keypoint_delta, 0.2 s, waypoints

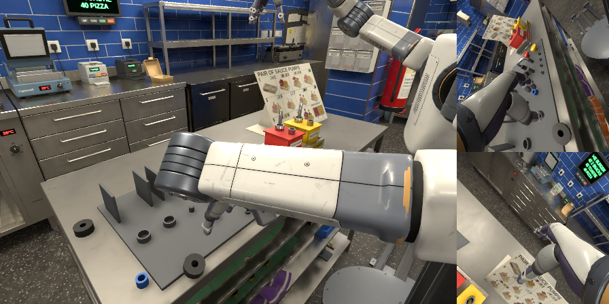R 136 -24 987, 0 100 0, -86 0 51, 96, tips 15 -12 123, 21 106 124, 4 106 125, -13 107 122, -28 104 102. L -22 336 378, -20 96 19, -48 7 -87, 55, tips 15 -12 125, 23 -82 126, 6 -82 125, -10 -40 66, -22 -39 60. Base. Camera 421, 0 45 89, 100 0 0

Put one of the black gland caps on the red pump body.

R500500500 L475517453502501491504502500t500500500i500501500m500500500r500500499l500500500 B500501500
